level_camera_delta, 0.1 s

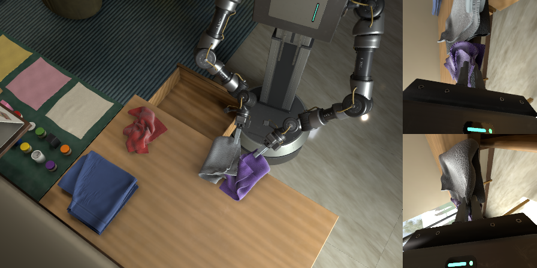R 120 1653 804, -26 47 -84, 14 88 45, 8. L 214 1653 732, -73 47 -50, 39 88 27, 8. Base. Camera 2482, -2 89 46, 100 3 0

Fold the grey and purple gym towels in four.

R500500501500500500495 L501500500500500500495 B500500500
